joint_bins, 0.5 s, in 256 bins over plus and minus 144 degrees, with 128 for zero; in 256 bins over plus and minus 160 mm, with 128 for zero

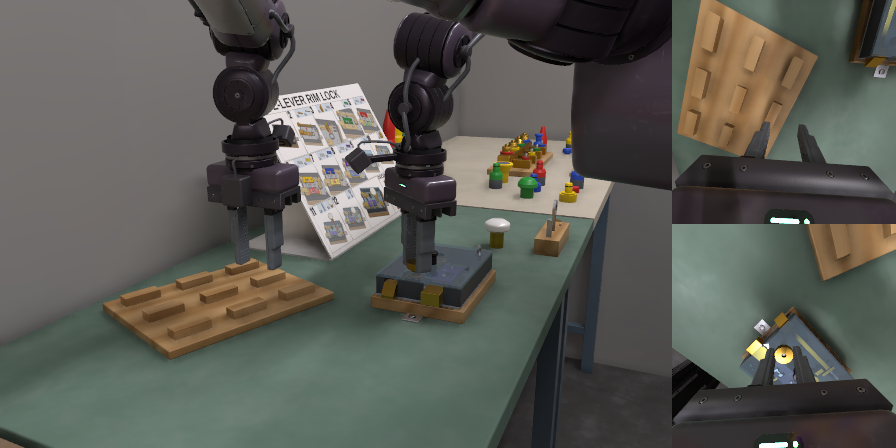R joints 104 -8 -110 98 -66 10 -58, 346 106 918, 1 1 -100, 96 -28 1, 25. L joints 114 59 -123 109 -74 7 70, 446 297 943, 0 -1 -100, -93 -37 1, 39. Torso joints 746. Base. Camera -214 708 1208, 74 -61 -28, -64 -77 -2

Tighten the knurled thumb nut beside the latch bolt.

126 128 130 127 125 126 183 0 128 128 128 128 128 128 128 90 128 128 128 128
